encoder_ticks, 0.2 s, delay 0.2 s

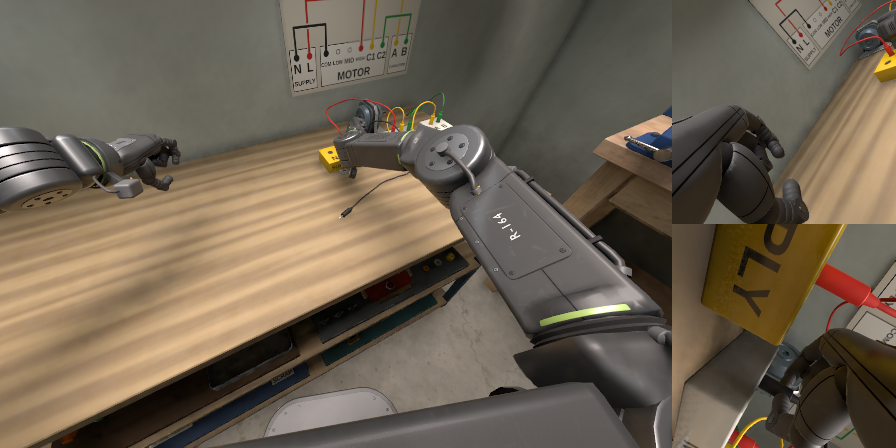R joints 92 6 -134 44 -149 48 -146, 794 -205 57, 48 -82 -30, 86 50 0, 0, tips 14 30 90, 15 48 92, 5 38 52, -9 36 47, -18 35 42. L joints 125 73 -120 126 53 -43 58, 532 239 165, 38 -10 -92, -89 24 -39, 14, tips 14 -21 90, 15 -58 92, 5 -37 63, -8 -33 55, -18 -33 50. Torso joints 585. Base. Head -8 50. Camera 129 -8 451, 64 -9 -77, -14 -99 0
3100,2113,522,2545,354,2591,390,0,14,30,90,15,48,92,5,38,52,-9,36,47,-18,35,42,3476,2876,678,3483,2651,1556,2705,14,14,-21,90,15,-58,92,5,-37,63,-8,-33,55,-18,-33,50,585,0,0,2048,1958,2617

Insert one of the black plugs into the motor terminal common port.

3106,2118,521,2556,353,2595,390,3,13,29,90,15,50,91,5,38,52,-9,36,47,-18,35,42,3477,2878,679,3486,2650,1555,2704,14,14,-21,90,15,-58,92,5,-37,63,-8,-33,55,-18,-33,49,586,0,0,2048,1958,2617
